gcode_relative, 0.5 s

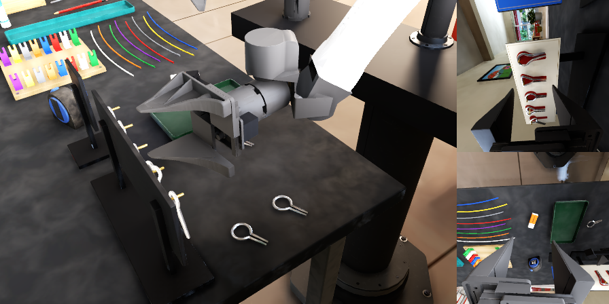R 364 -283 166, 21 -3 -98, 23 97 2, 75. L 616 -29 119, 100 1 0, 0 1 -100, 75. Camera 792 393 453, -44 -62 -65, -79 62 -5

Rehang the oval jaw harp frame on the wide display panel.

T2 G91 G1 X-5.3 Y2.3 Z0.6 A0.0 B-0.1 C0.1 S74.7
